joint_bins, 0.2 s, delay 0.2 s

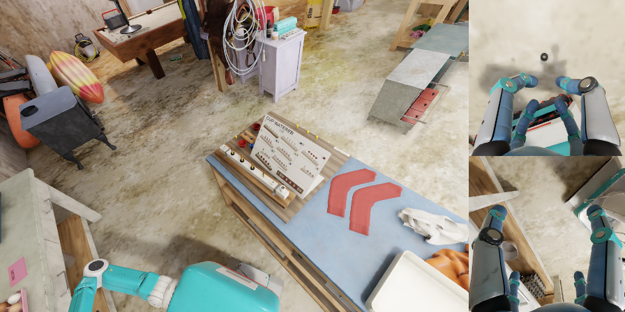R joints 37 98 21 129 125 -114 -31, 309 -375 838, 1 1 -100, 1 100 1, 126, tips 0 -73 123, 72 0 123, 0 72 123, -72 0 123. L joints 8 49 -52 90 -152 48 64, 224 369 205, 1 0 -100, 96 29 1, 37, tips 0 25 123, 26 0 123, 0 -26 123, -26 0 123. Torso joints 140. Base. Camera -38 168 1849, -52 -35 -78, -40 91 -14

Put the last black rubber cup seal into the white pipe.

128 128 128 128 128 128 128 255 128 128 128 128 128 128 128 128 128 128 128 128 128 128 128 128 128 128 128 76 128 128 128 128 128 128 128 128 128 128 128 128 128 128 128 128
